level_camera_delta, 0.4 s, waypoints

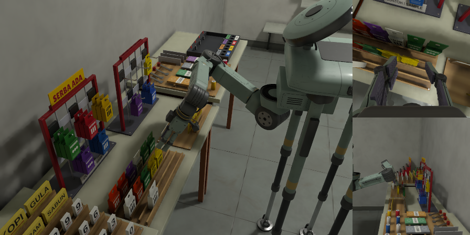R -52 826 974, -50 86 3, 6 0 100, 61. Base. Camera 1729, 0 59 81, 100 0 0

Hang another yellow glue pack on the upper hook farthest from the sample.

R492545501500504500500 B500500500
